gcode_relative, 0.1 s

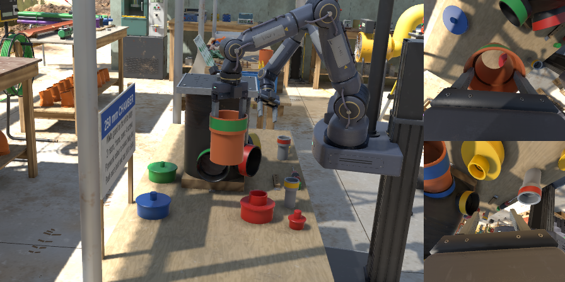R 385 -226 853, -15 70 -70, -77 -53 -37, 70. L 452 418 1001, -1 0 -100, -71 -71 0, 91. Base. Camera 189 1967 1420, 19 -93 -30, -98 -21 4

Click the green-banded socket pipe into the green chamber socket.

T2 G91 G1 X0.0 Y0.0 Z0.0 A0.0 B0.0 C0.0 S93.1
M100 (base) -1.4 4.2 -0.3
